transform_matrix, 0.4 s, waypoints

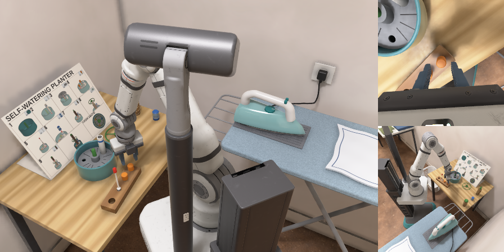R 416 167 91, 8 1 -100, 9 -100 0, 40. Base. Camera -537 329 1107, 68 -29 -67, -40 -91 -1
matrix: 0.993 0.092 0.078 0.416 0.092 -0.996 0.005 0.167 0.079 0.002 -0.997 0.091; gripper: 0.040
base: 0.000 0.000 0.000

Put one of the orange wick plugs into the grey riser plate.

matrix: 0.992 0.100 0.075 0.416 0.100 -0.995 -0.003 0.167 0.074 0.010 -0.997 0.055
